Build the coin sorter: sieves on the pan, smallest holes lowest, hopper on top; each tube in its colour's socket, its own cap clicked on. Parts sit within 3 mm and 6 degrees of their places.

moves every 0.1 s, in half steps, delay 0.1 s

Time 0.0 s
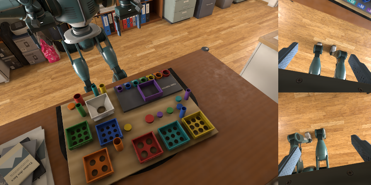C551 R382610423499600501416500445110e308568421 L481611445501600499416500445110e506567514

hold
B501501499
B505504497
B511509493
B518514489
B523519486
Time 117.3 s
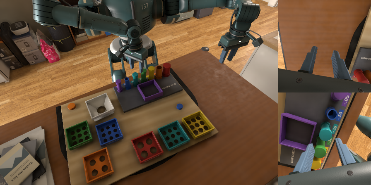C551 R485638397500600501418500558047e418556386 L593625394501600499405501469033e613585464

R394520457
R392520456
R394518459e396530538
R394518457e400532547
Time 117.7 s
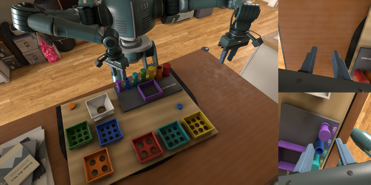C551 R463642388501600501418500557047e394563389 L593625394501600499405501469033e613585464

R394518457e405536552
R392518456e407554556
R392516456e414562560
R394518457e428560560
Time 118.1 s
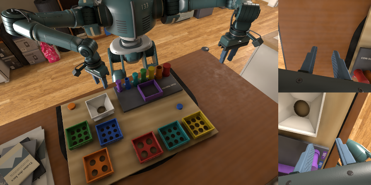C551 R438646379501600501418500557047e369575404 L593625394501600499405501469033e613585464

R396518455e441558558
R394520457500502502500
R394524457
R400534460
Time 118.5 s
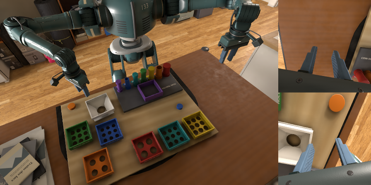C551 R417650370501600502418500558047e358586416 L593625394501600499405501469033e613585464

R407546463
R436554474
R462554483
R485536493
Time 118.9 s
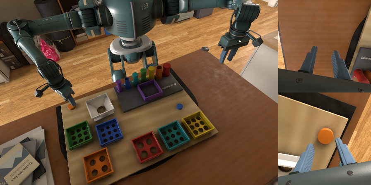C551 R402661364501600502419500558047e355591420 L593625394501600499405501469033e613585464

hold
hold
hold
hold
R500508498
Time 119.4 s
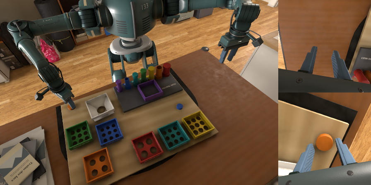C551 R402662364501600501419500558047e355591420 L593625394501600499405501469033e613585464

R502516498
R502518500
R500516500
R500514500
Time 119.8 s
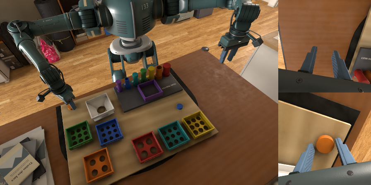C551 R402665364500600501419500558047e356591419 L593625394501600499405501469033e613585464

R500514500
R500508500
hold
hold
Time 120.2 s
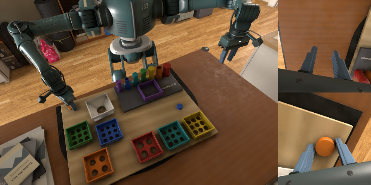C551 R402667364500600501419500558047e356591419 L593625394501600499405501469033e613585464

R500500500500500500460
R500500500500500500460
R500500500500500500460
R500500500500500500461
R500496500
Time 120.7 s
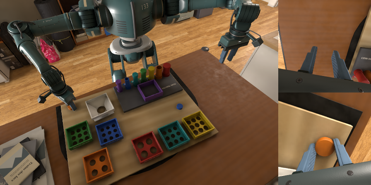C551 R402667364500600501419500558038e356591419 L593625394501600499405501469033e613585464

R502472500
R508446501
R527422509
R545416518502500502500
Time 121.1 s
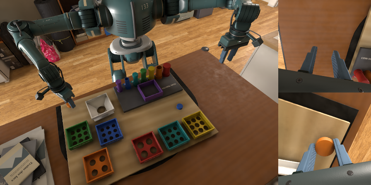C551 R404658365501600501419500558038e355590420 L593625394501600499405501469033e613585464

R570424527504500503500
R588448532506500503500
R601468536506500501500
R603480539506500501500
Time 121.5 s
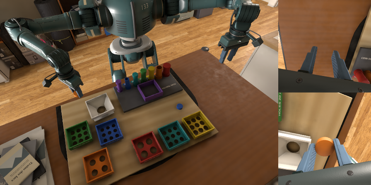C551 R421645371498600504419496558038e361585412 L593625394501600499405501469033e613585464

R604486541506500501500e556460435
R606488541
R607488539504500501500
R605488539506500501500
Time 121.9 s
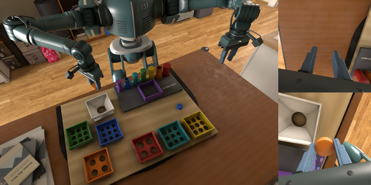C551 R442643379496600507419493558038e374577398 L593625394501600499405501469033e613585464

R607486539506500501500e592466439
R607486539506500501500e597466446
R607486539e602470453
R606488541506500499500e607480460
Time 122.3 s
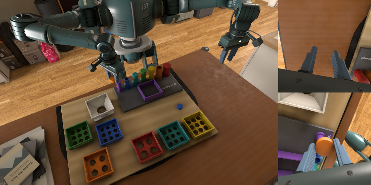C551 R462640386495599510419490558038e389572389 L593625394501600499405501469033e613585464

R605488539506500501500e607482468
R605488539506500501500e610488475
R605486539504500501500e609490483
R604486541504500501500e609492491
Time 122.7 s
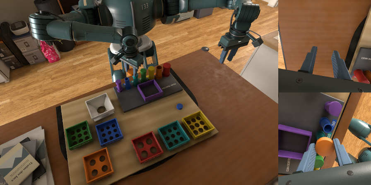C551 R483637394493599514419487557038e411568382 L593625394501600499405501469033e613585464

R605488539504500501500e608494499
R605492539506500501500e609500505
R603504539506500501500e606510511
R595518535504500501500
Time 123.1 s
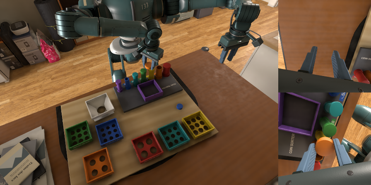C551 R508636404491598518419483556038e440567382 L593625394501600499405501469033e613585464

R570534527
R540544515
R515534505
hold
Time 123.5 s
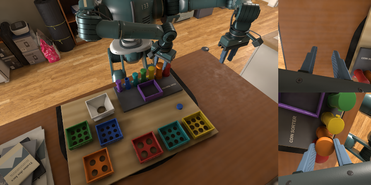C551 R518643408491598518419482556038e451572383 L593625394501600499405501469033e613585464

R500502498502500500500
hold
R500500500
R500500502
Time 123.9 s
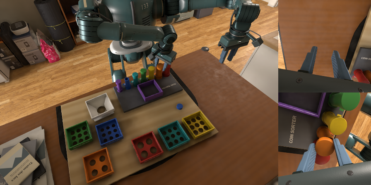C551 R518643407491598519419481556038e451573383 L593625394501600499405501469033e613585464

R497506506498498500500
R494514509
R494514509
R497510508
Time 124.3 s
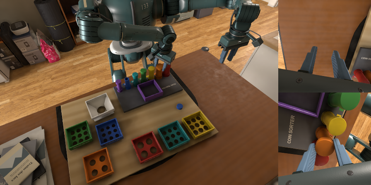C551 R517645409491598518419482555038e451573383 L593625394501600499405501469033e613585464

R497504506
R497502508
R497502506498500500500
R499502504492500497500
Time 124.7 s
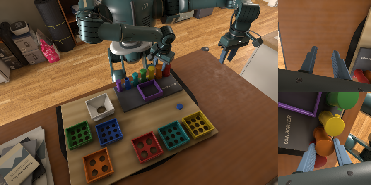C551 R517646410491598518419483556038e451573383 L593625394501600499405501469033e613585464

R499504504487500494500
R498506502481500491500
R498506500479500490500
R500504498481500493500
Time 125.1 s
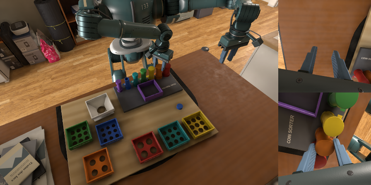C551 R517647410497600506418495557038e451569384 L593625394501600499405501469033e613585464

R500502498489500496500
hold
hold
R500498500500500500510
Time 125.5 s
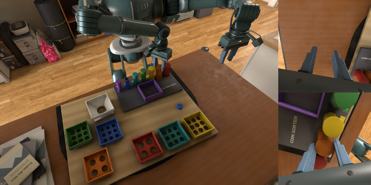C551 R517647410499600500418499557038e451567385 L593625394501600499405501469033e613585464

R500498500500500500506
hold
hold
R500498500
R500486500
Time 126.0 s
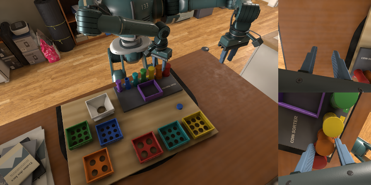C551 R517647410499600500418499557044e451567385 L593625394501600499405501469033e613585464

R500476502
R500480502
hold
hold
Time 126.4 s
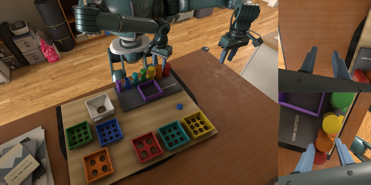C551 R517643410499600500418499557044e450565385 L593625394501600499405501469033e613585464

R500500500
R500500500500500500479
hold
hold
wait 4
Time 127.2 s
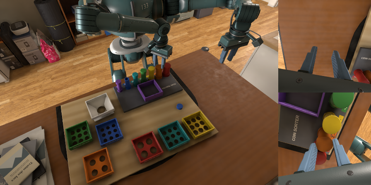C551 R517643410499600500418499557025e450565385 L593625394501600499405501469033e613585464

hold
R500502500
R500508500e504498503
R502516500e506502501
